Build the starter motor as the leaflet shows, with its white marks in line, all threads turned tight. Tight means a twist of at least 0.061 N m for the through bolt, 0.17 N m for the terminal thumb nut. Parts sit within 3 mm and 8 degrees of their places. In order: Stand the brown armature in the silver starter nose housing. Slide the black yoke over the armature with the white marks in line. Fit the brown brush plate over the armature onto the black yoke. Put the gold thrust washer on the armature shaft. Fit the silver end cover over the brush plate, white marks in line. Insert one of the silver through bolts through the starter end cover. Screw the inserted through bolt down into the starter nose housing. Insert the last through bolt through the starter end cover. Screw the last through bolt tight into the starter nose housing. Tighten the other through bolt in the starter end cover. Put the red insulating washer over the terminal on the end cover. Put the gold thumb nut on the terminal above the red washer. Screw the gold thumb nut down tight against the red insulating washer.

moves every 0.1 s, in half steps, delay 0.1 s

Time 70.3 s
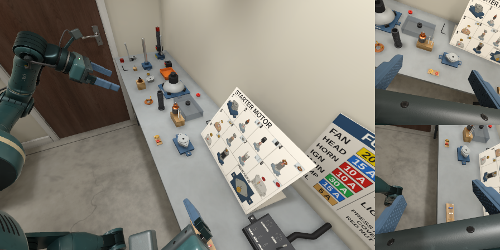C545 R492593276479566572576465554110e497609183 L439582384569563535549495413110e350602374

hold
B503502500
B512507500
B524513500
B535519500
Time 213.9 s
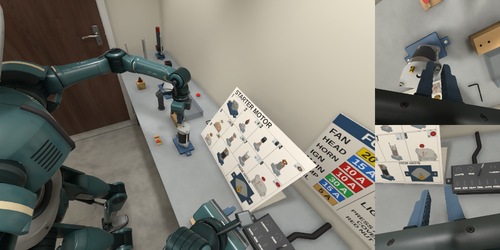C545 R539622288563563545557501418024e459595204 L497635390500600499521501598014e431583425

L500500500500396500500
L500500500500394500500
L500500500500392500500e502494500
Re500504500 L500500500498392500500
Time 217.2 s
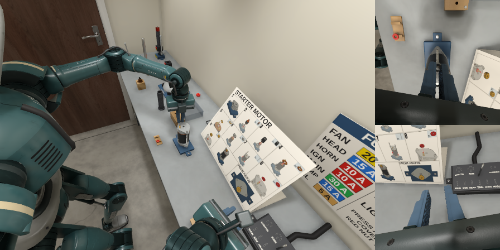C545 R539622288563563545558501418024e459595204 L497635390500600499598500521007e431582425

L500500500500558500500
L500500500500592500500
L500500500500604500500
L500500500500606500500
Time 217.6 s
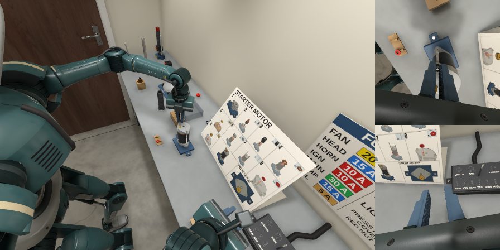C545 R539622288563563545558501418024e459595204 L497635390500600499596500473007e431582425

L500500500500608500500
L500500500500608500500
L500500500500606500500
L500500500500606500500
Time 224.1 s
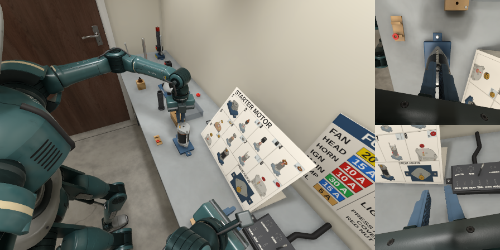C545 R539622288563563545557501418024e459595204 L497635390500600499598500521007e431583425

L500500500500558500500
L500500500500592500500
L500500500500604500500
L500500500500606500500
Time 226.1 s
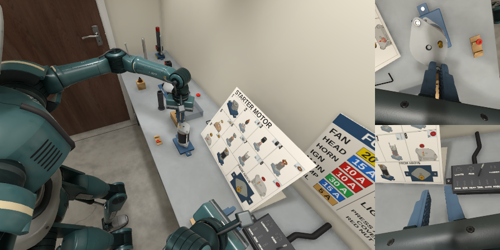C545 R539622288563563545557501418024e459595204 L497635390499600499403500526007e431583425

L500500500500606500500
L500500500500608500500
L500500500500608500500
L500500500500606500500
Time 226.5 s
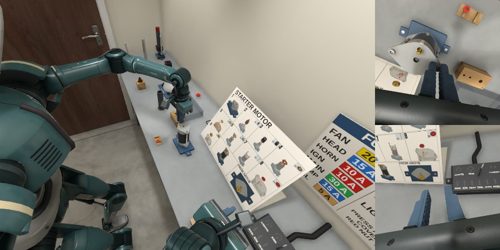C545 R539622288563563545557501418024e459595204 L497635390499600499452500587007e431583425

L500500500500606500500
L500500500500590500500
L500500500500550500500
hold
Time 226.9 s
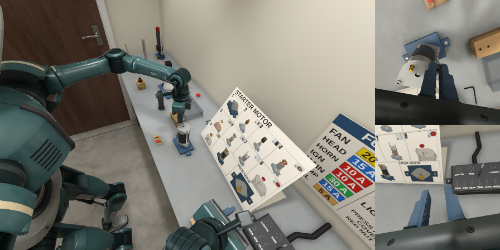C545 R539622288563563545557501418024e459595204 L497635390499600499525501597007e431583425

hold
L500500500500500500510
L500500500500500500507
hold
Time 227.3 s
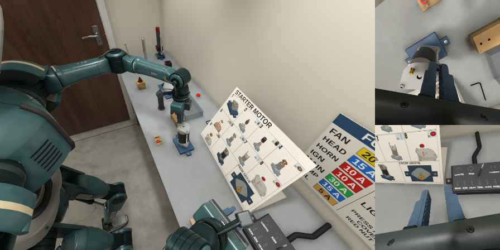C545 R539622288563563545558501418024e459595204 L497635390499600499531501595010e431583425

hold
L500500500500496500500
L500500500500464500500
L500500500500422500500
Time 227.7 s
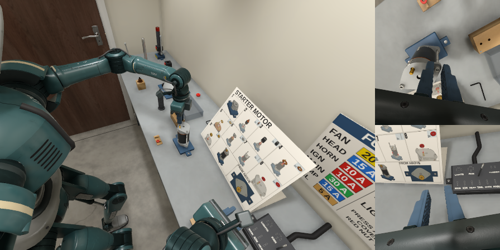C545 R539622288563563545557501418024e459595204 L497635390499600499530501595014e431583425

L500500500500398500500
L500500500500394500500
L500500500500394500500e500496502
L500500500500392500500
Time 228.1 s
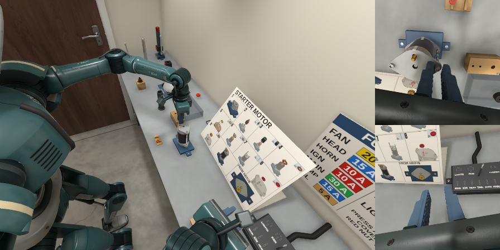C545 R539622288563563545557501418024e459595204 L497635390499600500464500593014e431584425

L500500500500392500500
L500500500500394500500
L498500500500394500500
L500500500500394500500
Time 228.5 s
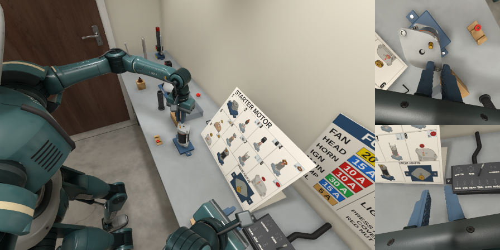C545 R539622288563563545558501418024e459595204 L497635390499600499408499538014e431583425

L500500500500392500500
L500500500500392500500e499496502
L500500500500394500500
L500500500500394500500
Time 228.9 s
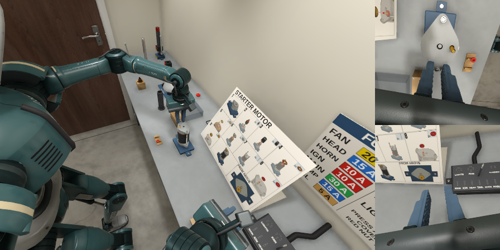C545 R539622288563563545558501418024e459595204 L497635390499600499409499460014e431583425

L500500500500394500500
L500500500500394500500
L500500500500392500500
L500500500500392500500
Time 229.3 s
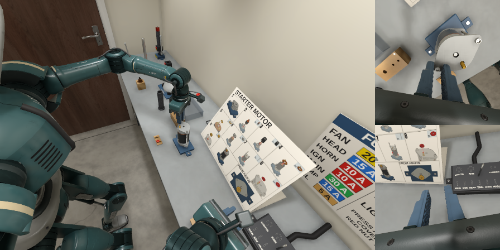C545 R539622288563563545557501418024e459595204 L497635390499600499465499406014e431583425

Re500502500 L500500500500394500500e500492500
L500500500500394500500
L500500500500392500500
L500500500500392502500
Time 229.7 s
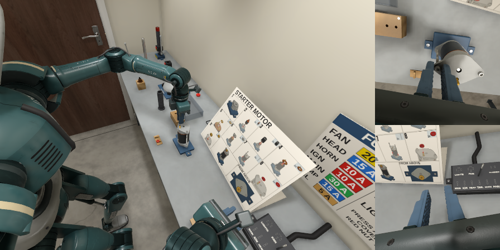C545 R539622288563563545557501418024e459595204 L497635390500600499544499410014e431582425

L500500500500394502500
L500500500500394500500
L500500500500394500500
L500500500500396500500
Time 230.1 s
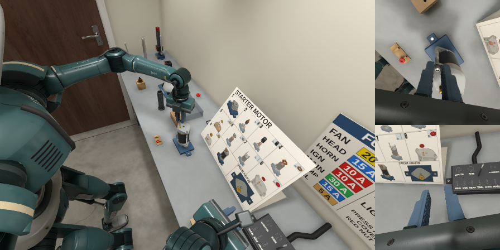C545 R539622288563563545557501418024e459595204 L497635390499600499595500469014e431582425

L500500500500430500500
L500500500500472500500
hold
hold
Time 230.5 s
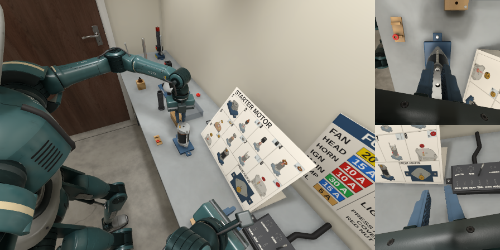C545 R539622288563563545558501418024e459595204 L497635390500600499598501521014e431583425

L500500500500500500486
hold
hold
hold
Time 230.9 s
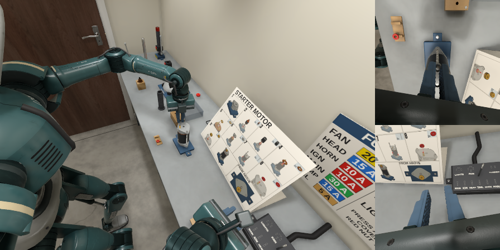C545 R539622288563563545558501418024e459595204 L497635390499600499598501521008e431583425

L500500500500504500500
L500500500500536500500
L500500500500578500500
L500500500500602500500
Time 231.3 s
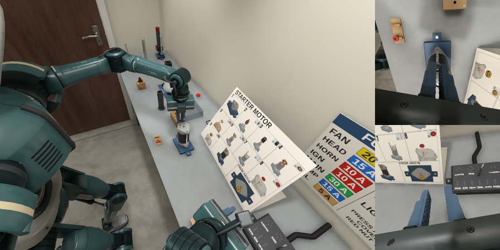C545 R539622288563563545558501418024e459595204 L497635390499600499600501510007e431583425

L500500500500606500500
L500500500500606500500
L500500500500606500500
L500500500500608500500
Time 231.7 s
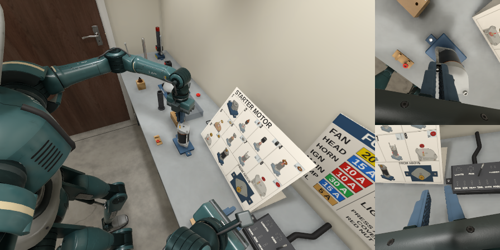C545 R539622288563563545557501418024e459595204 L497635390499600499578500437007e431583425

L500500500500608500500
L500500500500606500500
L500500500500606500500
L500500500500606500500
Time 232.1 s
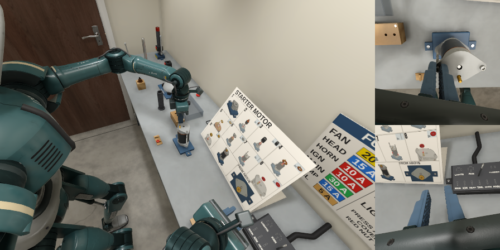C545 R539622288563563545557501418024e459595204 L497635390499600499508499400007e431583425

L500500500500606500500
L500500500500608500500
L500500500500608500500
L500500500500606500500
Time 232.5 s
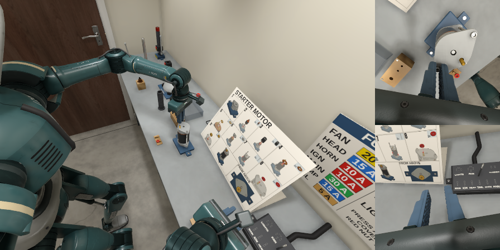C545 R539622288563563545557501418024e459595204 L497635390499600499434499425007e431583425

L500500500500606500500
L500500500500608500500
L500500500500608500500
L500500500500606500500
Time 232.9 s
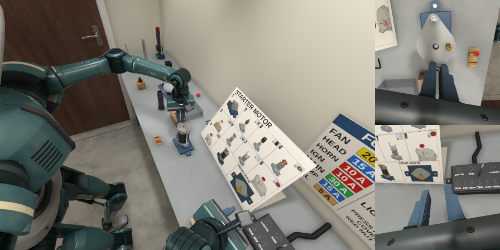C545 R539622288563563545558501418024e459595204 L497635390499600500400499496007e431583425

L500500500500606500500
L500500500500608500500
L500500500500606500500
L500500500500606500500
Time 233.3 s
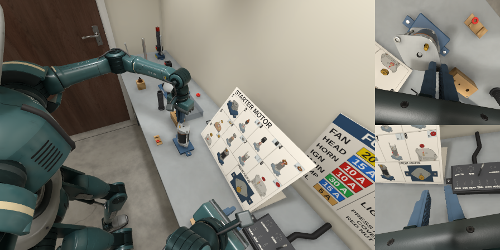C545 R539622288563563545558501418024e459595204 L497635390500600499428500569007e431584425

L500500500500608500500
L500500500500608500500
L500500500500604500500
L500500500500570500500
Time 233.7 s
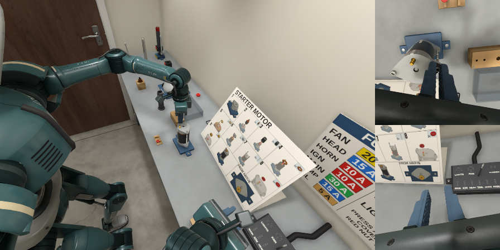C545 R539622288563563545558501418024e459595204 L497635390500600499500501600007e431584425

L500500500500528500500
hold
hold
L500500500500500500510
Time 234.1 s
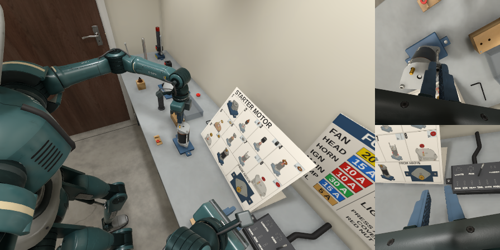C545 R539622288563563545557501418024e459595204 L497635390500600499531501595007e431584425

L500500500500500500507
L500502500500496500500
L500502500500462500500
L500502500500422500500
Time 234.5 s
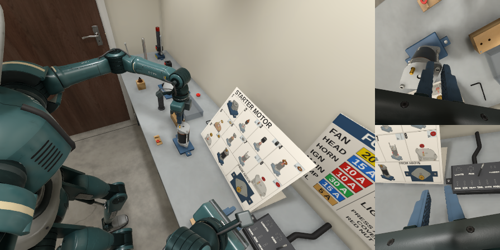C545 R539622288563563545557501418024e459595204 L497635390500600499530501595014e431584425

L500500500500400500500
L500500500500394500500e502494500
L500500500500392500500
L500500500500392500500
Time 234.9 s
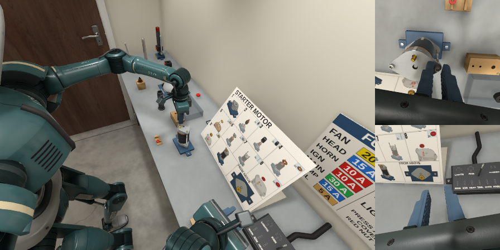C545 R539622288563563545558501418024e459595204 L497635390500600499464500593014e431583425

L500502500500394500500
L502500500500394500500
L500500500500392500500
L500500500500392500500
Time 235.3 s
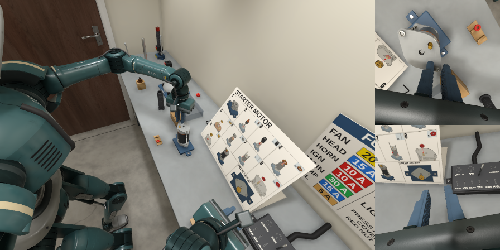C545 R539622288563563545557501418024e459595204 L497635390499600500408500538014e431583425

L500500500500394500500
L500500500500394500500e500494502
L500500500500394500500
L500500502500394500500
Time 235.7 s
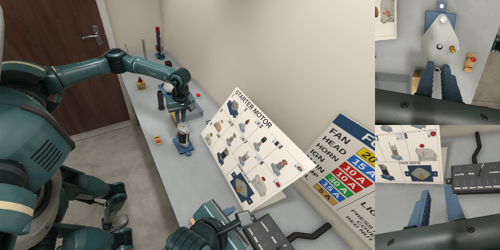C545 R539622288563563545557501418024e459595204 L497635390499600499408499460014e431583425

L500500500500392500500
L500500500500392500500
L500500500500394500500
L500500500500394500500
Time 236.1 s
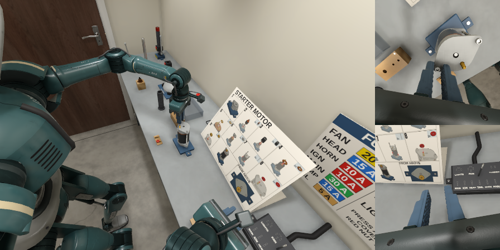C545 R539622288563563545557501418024e459595204 L497635390499600499466499406014e431583425

L500500500500394500500
L500500500500392500500
L500500500500392500500e500494502
L500500500500394500500
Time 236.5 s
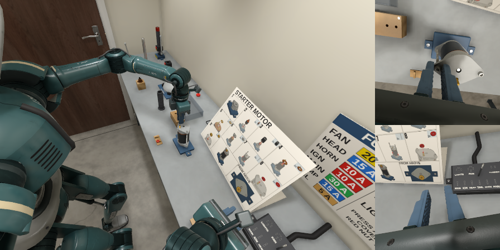C545 R539622288563563545557501418024e459595204 L497635390499600499544499410014e431583425

L500500500500394500500
L500500500500394500500
L500500500500394500500
L500500500500396500500
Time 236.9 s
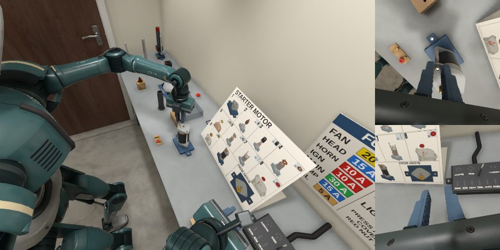C545 R539622288563563545557501418024e459595204 L497635390500600499595500469014e431583425

L500500500500428502500
hold
L500500500500496500500
hold
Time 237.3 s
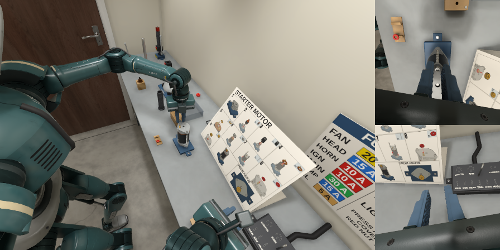C545 R539622288563563545557501418024e459595204 L497635390499600499598501521014e431583425

L500500500500500500486
hold
hold
hold
